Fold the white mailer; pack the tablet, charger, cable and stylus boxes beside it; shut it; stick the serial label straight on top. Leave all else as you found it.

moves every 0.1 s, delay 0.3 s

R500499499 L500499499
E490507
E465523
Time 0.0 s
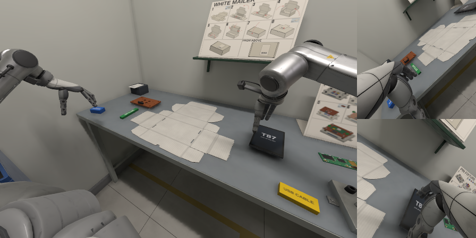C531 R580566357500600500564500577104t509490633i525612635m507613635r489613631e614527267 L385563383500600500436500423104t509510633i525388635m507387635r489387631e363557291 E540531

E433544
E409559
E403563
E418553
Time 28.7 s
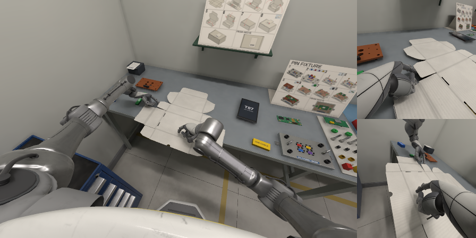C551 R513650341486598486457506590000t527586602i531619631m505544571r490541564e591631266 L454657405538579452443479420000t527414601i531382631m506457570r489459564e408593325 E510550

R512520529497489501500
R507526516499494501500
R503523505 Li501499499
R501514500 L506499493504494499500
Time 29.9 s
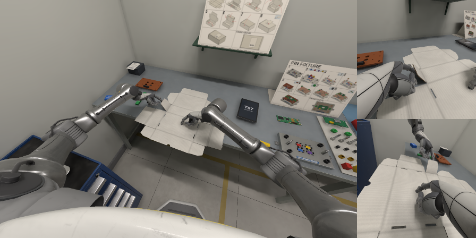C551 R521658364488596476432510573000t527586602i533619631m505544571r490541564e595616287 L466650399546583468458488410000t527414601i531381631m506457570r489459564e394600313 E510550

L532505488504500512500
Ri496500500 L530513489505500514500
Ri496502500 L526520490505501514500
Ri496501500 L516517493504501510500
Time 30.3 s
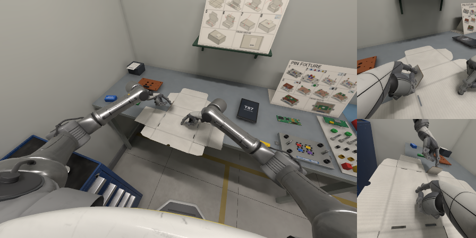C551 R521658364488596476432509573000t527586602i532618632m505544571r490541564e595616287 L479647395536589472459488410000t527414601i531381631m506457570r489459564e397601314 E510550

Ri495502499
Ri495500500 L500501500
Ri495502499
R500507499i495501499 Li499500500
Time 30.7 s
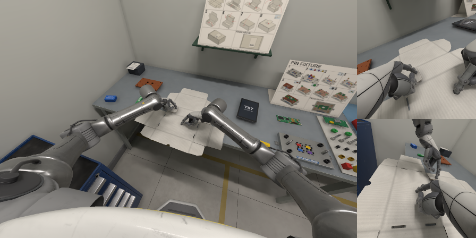C551 R520658364488596476432509573000t527586602i532619632m505544571r490541564e594616287 L487654391520595477461487409000t527414601i532381631m506457570r489459564e404605316 E510550

Ri495502499
Ri495500500
hold
hold
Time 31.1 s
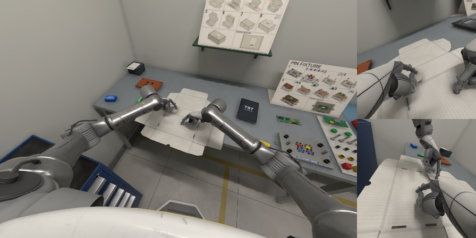C551 R520658364488596476432509573000t527586602i532619631m505544571r490541564e595616287 L487654392520595478461487409000t527414601i532381631m506457570r489459564e405605316 E510550

hold
L500501500
L500502501
Ri495499500 Li499500501
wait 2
R502503498 L498497500499500499500i500499499
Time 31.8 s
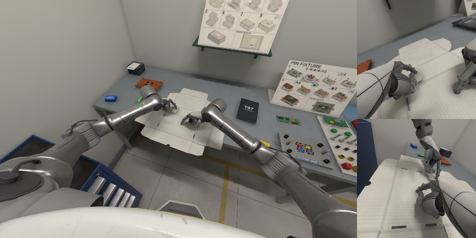C551 R520658364488596476432509572000t527586602i531619631m505544571r490541564e595616288 L487654392520595477461487409000t527414601i531381631m506457570r489459564e405605316 E510550

R508485497497503497500 L487483505497501493500i500499500
R515467496497507498500i495498501 L475467508495502486500i500499499
R525468493497517503500i501500501 L470462498497504487500i500501500
R534482490497526507500i504500500 L469466484501506492500
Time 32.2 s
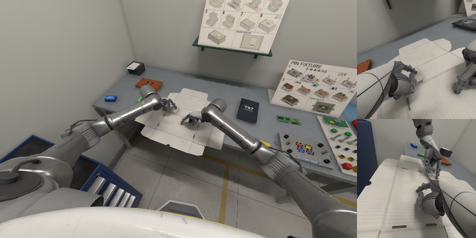C551 R521657363488596475432510573000t527586602i529620630m505544571r490541564e595615287 L486653392522594476460486409000t527414601i531381631m506457570r489459564e404605316 E510550

R538490489496530508500i504500500 L469476471505509497500
R539493490496530508500 L470485463508510501500
R538495491497530508500 L472493458508511503500
R538496493497530509500 L477500456508512504500
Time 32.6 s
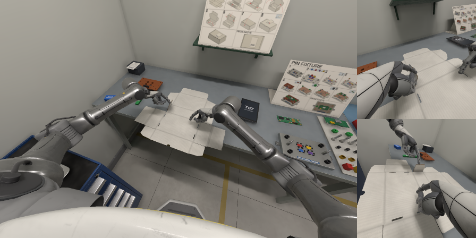C551 R532646360475594477455510589000t527586602i530618631m505544571r490541564e603617279 L473639389534590473452492413000t527414601i531381631m506457570r489459564e391598311 E510550

R542506498495526510500 L488510455506512505500
R544518504494520511500 L499520454505511505500
R540530508494514511500 L505526454504511505500
R531534509495508509500 L507526455504511505500
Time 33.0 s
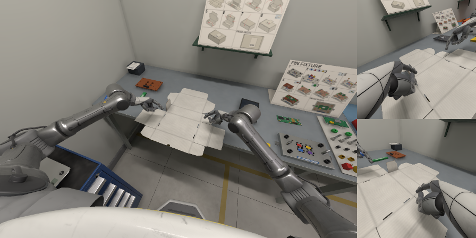C551 R548644358454588488497511599000t527586602i531619631m505544571r490541564e608624263 L462637372526595481438501421000t527414601i531381631m506457570r489459564e375594298 E510550

R517522506497504505500 L506526455504511505500
R506507501 L505526457504510505500
L504525472503506503500
L503525489
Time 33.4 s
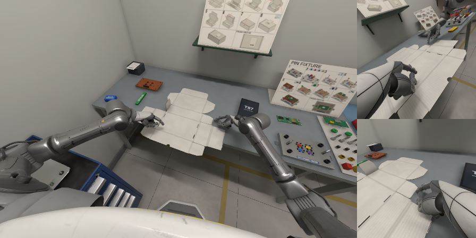C551 R563656362439579490512521597000t527586602i531619631m505544571r490541564e608626256 L463649352515598485426501433000t527414601i531381631m506457570r489459564e370597287 E510550

L503527497499501500500
R498500501 L503525499
R489500504 L502515499
R481499506 L500500499
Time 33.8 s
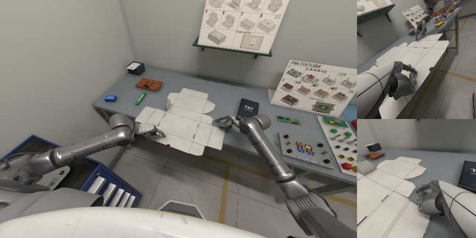C551 R563657362439579491513521597000t527586602i531619631m505544571r490541564e609626256 L465660343510599487421500438000t527414601i531381631m506457570r489459564e370603280 E510550

R484499504 L499478503500504500500
L501461511500508501500
L508463525498513502500
L516474537496517503500
